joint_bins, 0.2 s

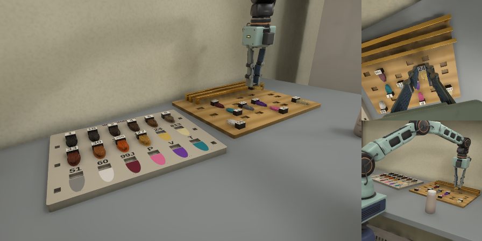R joints 24 55 -7 53 7 71 -23, 627 -299 75, 4 0 -100, -13 -99 0, 23. Torso joints 352. Base. Camera 156 405 275, 73 -56 -40, -62 -78 -4

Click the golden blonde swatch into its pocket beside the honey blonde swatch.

118 103 127 172 127 110 135 0 128 128 128 128
